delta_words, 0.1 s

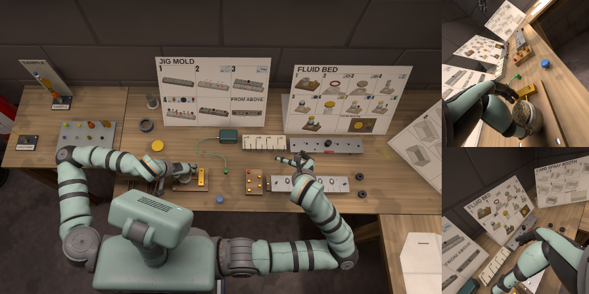R 213 909 337, -49 60 63, 87 39 31, 81, tips 13 -10 103, 18 89 104, 3 90 105. L -140 1117 337, 0 100 0, -91 0 -41, 53, tips 12 -6 104, 20 -72 105, 5 -72 105. Base. Camera 1187, 0 93 38, 100 0 0

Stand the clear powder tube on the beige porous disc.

R right 0 L left 1 up 6 near 1 ccw 1 open 1t500500500i500500500m500500500 B500500500
